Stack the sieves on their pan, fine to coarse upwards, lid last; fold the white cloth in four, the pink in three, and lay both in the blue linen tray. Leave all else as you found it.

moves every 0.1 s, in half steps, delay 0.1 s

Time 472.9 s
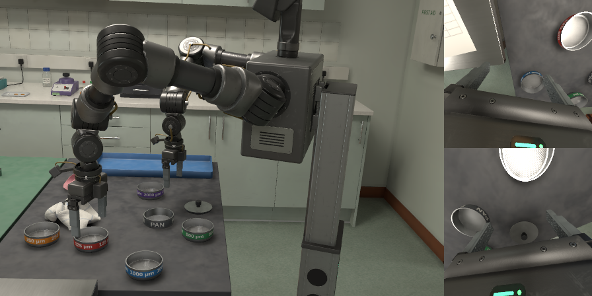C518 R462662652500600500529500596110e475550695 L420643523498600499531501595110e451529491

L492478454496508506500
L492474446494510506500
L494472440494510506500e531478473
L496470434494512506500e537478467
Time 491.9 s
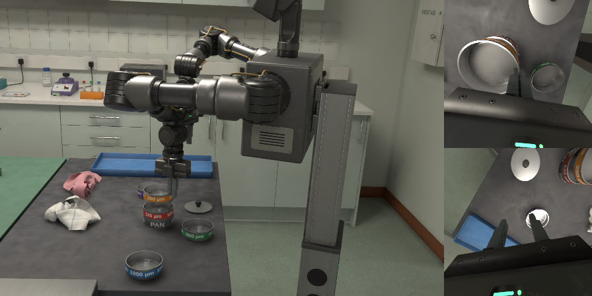C518 R470632670500600500441500419044e491538721 L466660611500600500596500472002e436563566

R504490504500538500500
R504492506500538500500
R504492506500538500500e506490502
R504490506500538500500
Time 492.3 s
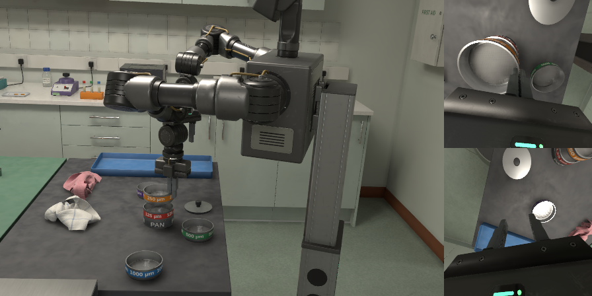C518 R471630671500600500420500440044e492537723 L466660611500600500596500472002e436563566

R502490504500538500500
R502490504500538500500
R502490506500538500500e508482502
R504490506500538500500e508470496
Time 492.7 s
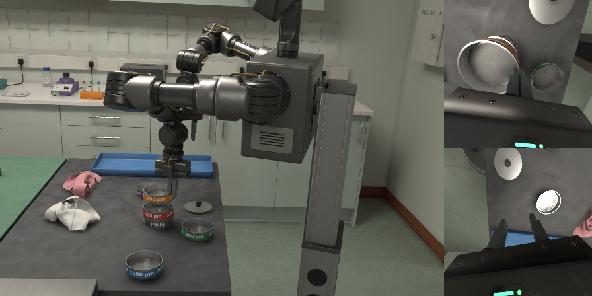C518 R471628672500600500406500466044e494535724 L466660611500600500596500472002e436563566

R504488504500538500500e508476498
R504488504500538500500
R504490506500538500500
R504490508500538500500
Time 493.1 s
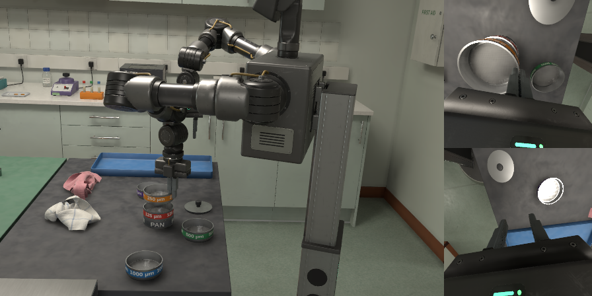C518 R472626674500600500400500494044e496531724 L466660611500600500596500472002e436563566

R504490506500538500500
R502490506500538500500
R504488506500538500500
R504488506500538500500
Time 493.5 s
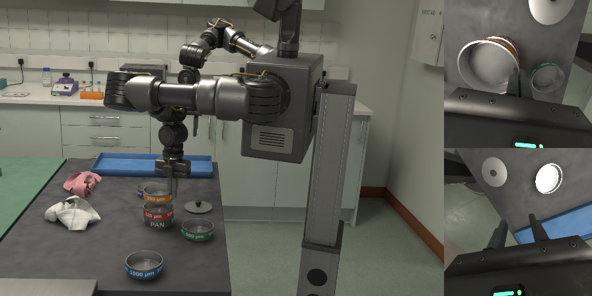C518 R473624675500600500402500520044e497531725 L466660611500600500596500472002e436563566

R504490506500536500500e508488502
R504490506500534500500
R504490504500530500500
R502492502500522500500
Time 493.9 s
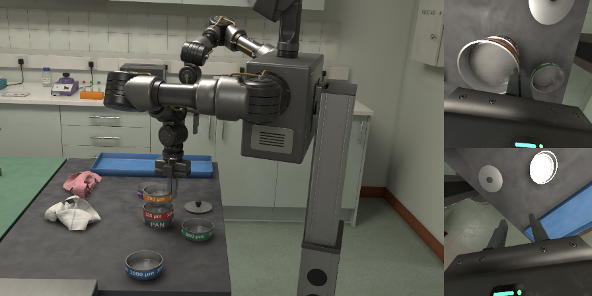C518 R474621676500600500412500547044e499529727 L466660611500600500596500472002e436563566

R502496502500514500500
hold
R500500500
hold
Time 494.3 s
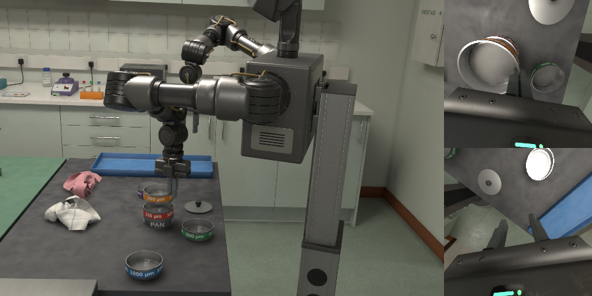C518 R474621677499600500415500553044e500529727 L466660611500600500596500472002e436563566

hold
L500508500
L498520500
L498528500
L500528500
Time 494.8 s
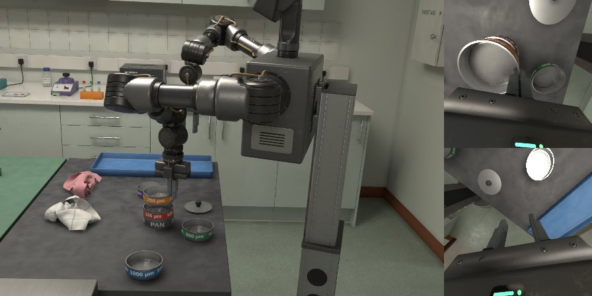C518 R474621677499600500415500553044e500529727 L465663611500600500596500472002e436566566

L500526500
L500520500500500500534
hold
L500502500
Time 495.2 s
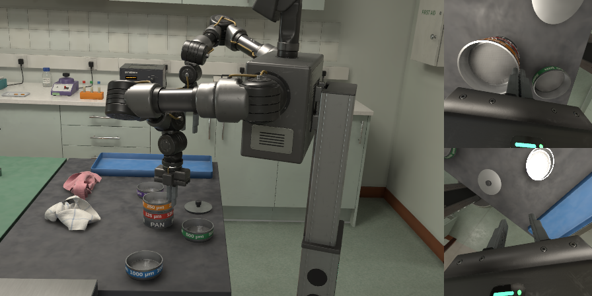C518 R474621677500600500415500553044e500529727 L465668611500600500596500472007e436570567

hold
hold
hold
hold
hold
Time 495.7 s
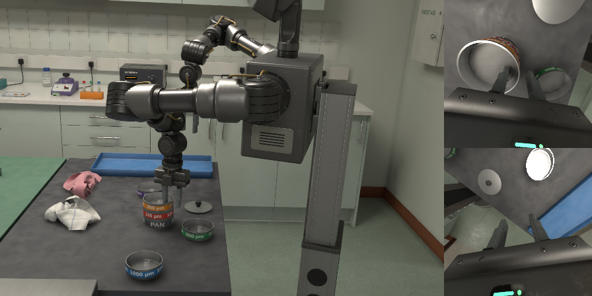C518 R474621677500600500415500553044e500529727 L465668611500600500596500472036e436570567

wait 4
L502498500
L502488500
L500474498
L498452496
L500438490500500500508
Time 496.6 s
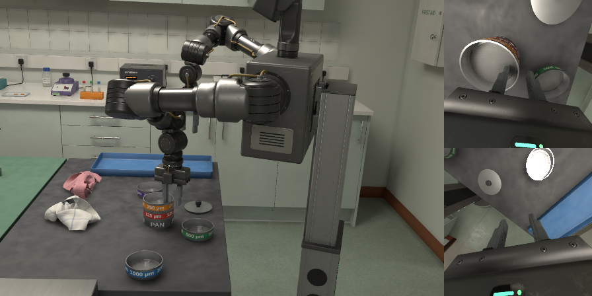C518 R474621677500600500415500553044e500529727 L465665611500600500596500472036e436568566

L501444470
R500500498 L502464444e490464454
R500506488500502500500 L501482418
R503516474500506498500 L500494398
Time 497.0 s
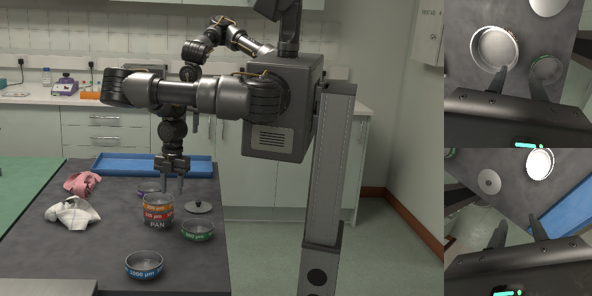C518 R474621677499600500415500553044e499529726 L466654603500600500596500472044e433558556

R506530452500510500500 L500504390
R507542432500512500500 L502508388
R509552418500516500500 L502514390
R511558410500518500500 L502520392
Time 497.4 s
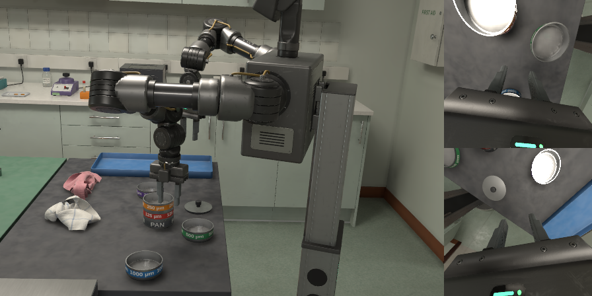C518 R475628665500600500420500560044e488535716 L466655579500600500596500472044e432560532

R513560408500518500500e439546412 L502528396e522520387
R513562408500520500500e444548404 L502532396
R511562408500520500500 L502534396
R511560408500518500500 L502536400
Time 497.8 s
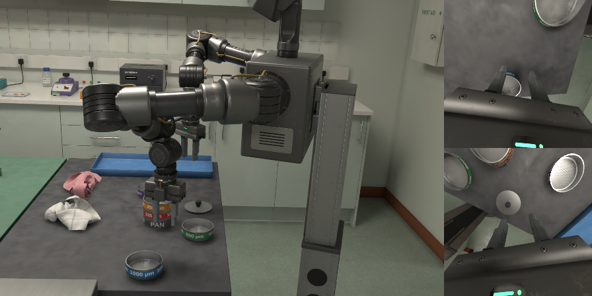C518 R477642645500600500429500571044e476546696 L466661556500600500596500471044e439565506

R513562406500518502500 L501534406
R513560408500518502500 L503526420
R513560408498520500500 L502518444
R511560410498520500500e491556406 L501512466
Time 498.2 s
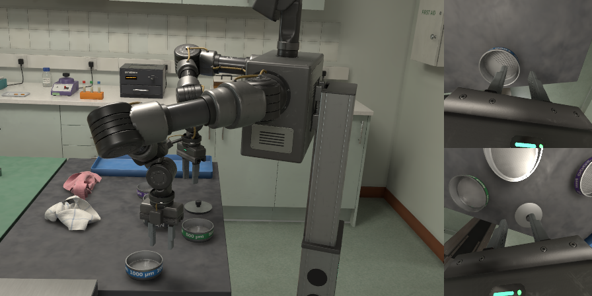C518 R480655624500600501440500580044e470560675 L466668537501600500596500472044e451569484

R511556420498516500500 L499504486e511496484
R509548430500514500500 Le502494498
R506534448500510502500
R505522468500506502500
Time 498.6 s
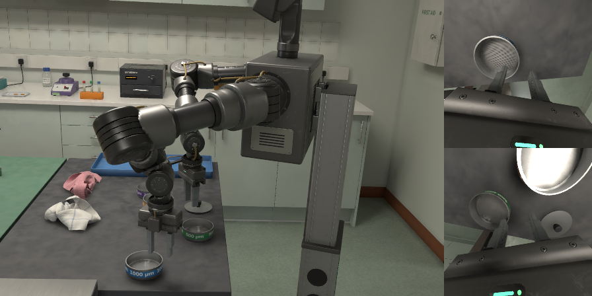C518 R482667607500600500450500587044e470570658 L466669534500600500596500472044e453569482

R503508486 L502500502
R500502498
R500500502498500500500
hold
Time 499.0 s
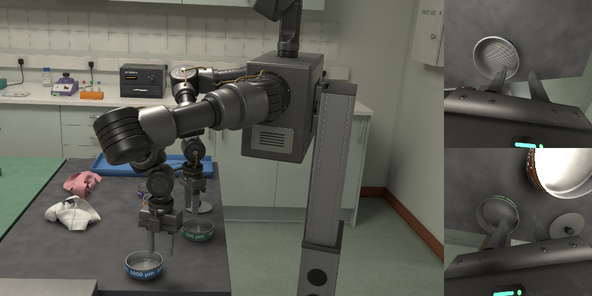C518 R482669605500600500452500588044e470571657 L466669534500600500596500472044e453569482

R500502500
R502510500e502516502
R502522500e504534508
R500540502e508552508
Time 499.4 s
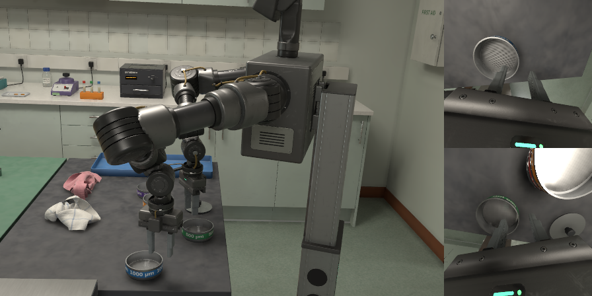C518 R482670605500600500452500588044e471572657 L466669534500600500596500472044e453569482

R500554502e510552502
R502546502e508536498
R502530500e506524498
R502514500
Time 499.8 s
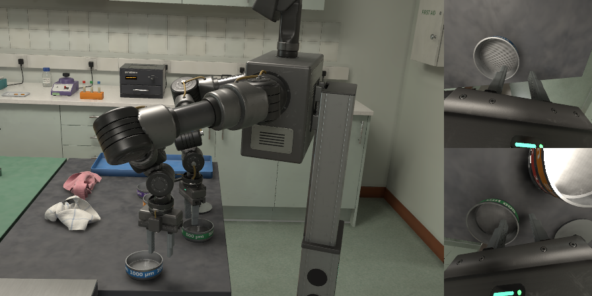C518 R482680605500600500452500588044e473583658 L466669534500600500596500472044e453569482

hold
hold
R498500500500500500460
R498500500500500500460
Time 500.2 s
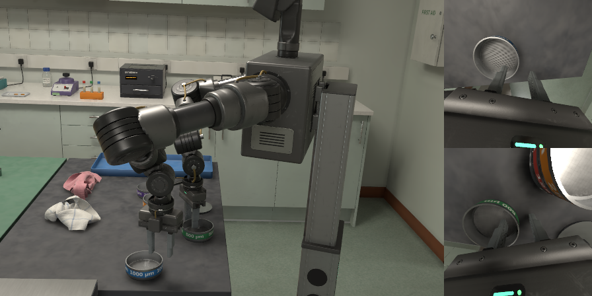C518 R482681605500600500452500588044e473584658 L466669534500600500596500472044e453569482

R500500500500500500460
hold
R502500500500500500471
hold
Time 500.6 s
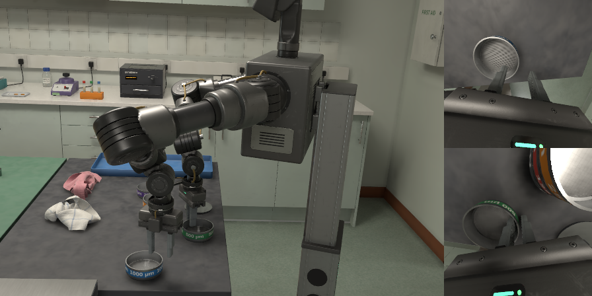C518 R482681605500600500452500588003e473584658 L466669534500600500596500472044e453569482

hold
hold
R500498500
R500486500
R500472500
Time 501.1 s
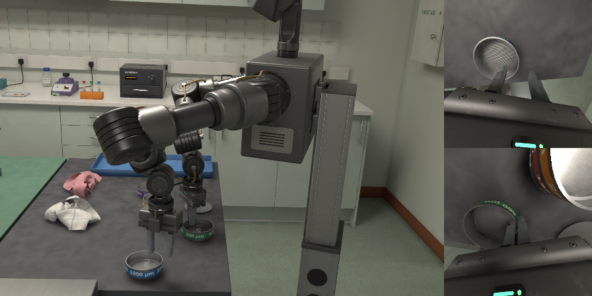C518 R482680605500600500452500588002e473583658 L466669534500600500596500472044e453570482

R500446500
R500422500
R500408502500496500500
R498406504500492500500
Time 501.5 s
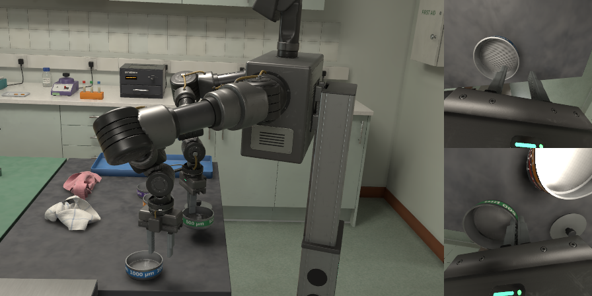C518 R482665605499600500451500587002e470572659 L466669534500600500596500472044e453569482

R482424509500490500500e493436514
R461446519500488498500e495430520 Le500500500
R435470534500486498500e499436530
R412486545500484500500e501462540
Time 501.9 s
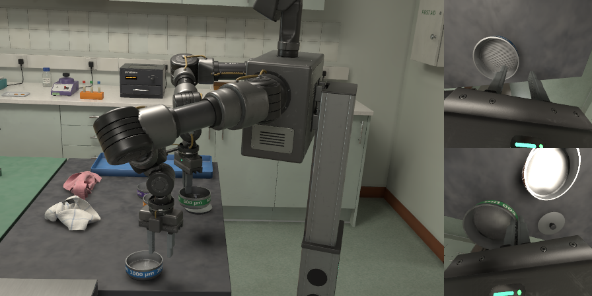C518 R474652609500600500443500582002e469558664 L466669534500600500596500472044e453570482

R402496548500484500500e500482542
R402502550500486500500e501488536
R412502545498488502500e503492522
R421500539500488502500e499500518
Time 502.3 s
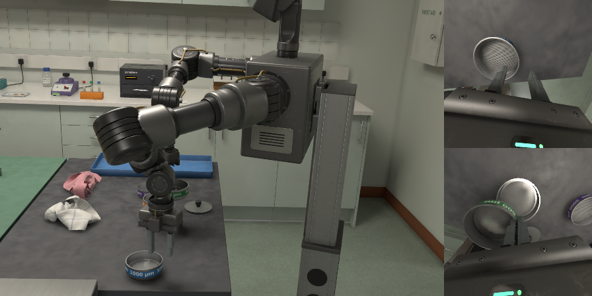C518 R453652620500600500434500575002e470555671 L466669534500600500596500471044e453570482

R445500526500492502500e500508512
R467500517500496502500
R488502508
R496498502 L500498500
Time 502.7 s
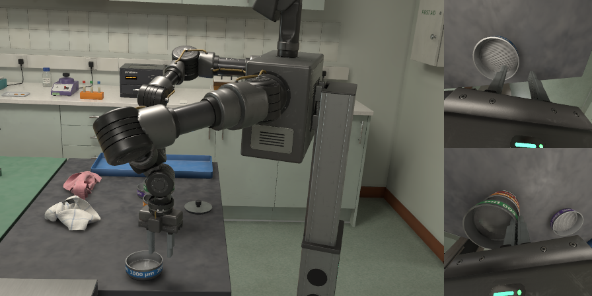C518 R445652624499600500431500573002e470556673 L466669534500600500596500472044e453569482

hold
hold
R502510500 L500510500
R502520500 L500524500
R500526498 L500542502
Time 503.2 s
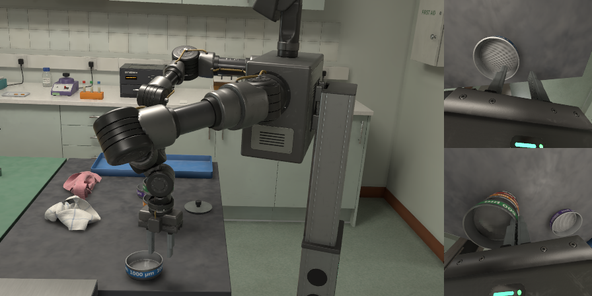C518 R445654624499600500431500573002e470557672 L466670534500600500596500472044e453571482

R500528498 L502552502
R500526500 L502544500
R502522500 L502530500
L500514500
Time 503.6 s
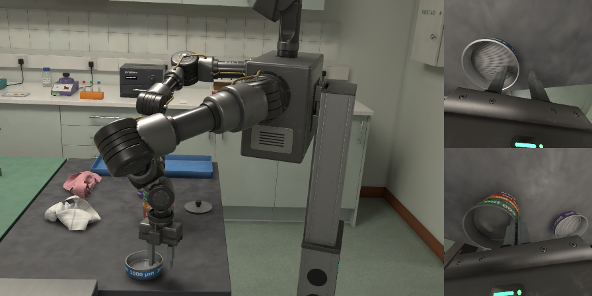C518 R445660624500600500431500573002e470562671 L466680534501600500596499472044e453578484

hold
hold
R500502500500500500533 L500500500500500500460
L500500500500500500460
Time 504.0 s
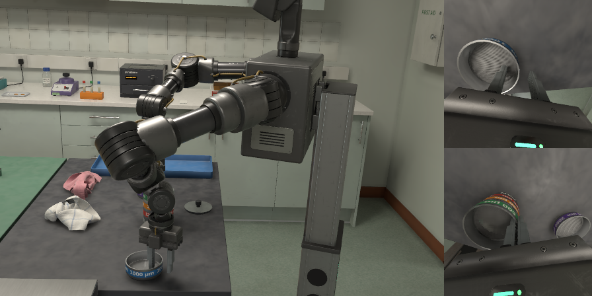C518 R445661624500600500431500573002e470562671 L466681534500600500596500471044e453578483

L500500502500500500460
L500500502500500500468
hold
hold
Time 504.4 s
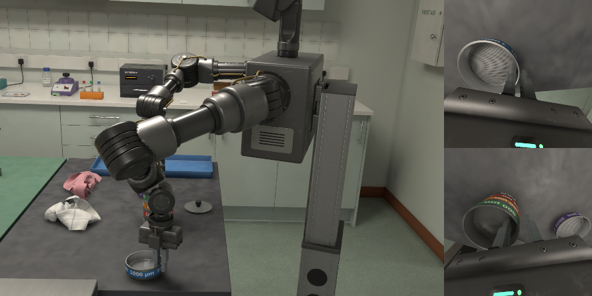C518 R445661624500600500431500573035e470562671 L466681534500600500596500471003e453578484

hold
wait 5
R500498500 L502498500
R500488500 L502486500
R500474502 L500470500
